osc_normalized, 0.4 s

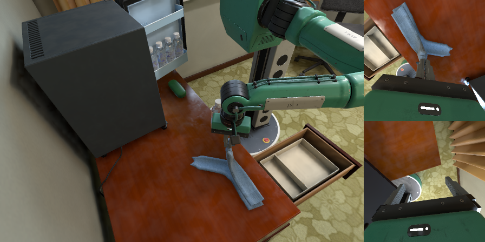R 471 -430 989, 0 0 -100, 0 -100 0, 110. L 428 518 921, 0 1 -100, 84 -55 0, 3. Base. Camera 655 862 1498, -15 -65 -75, -94 32 -9

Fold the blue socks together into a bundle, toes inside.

[0.000, 0.000, 0.000, 0.000, 0.000, 0.000, -1.00, 0.215, -0.170, -0.381, 0.000, 0.000, 0.000, 0.93, 0.000, 0.000, 0.000]
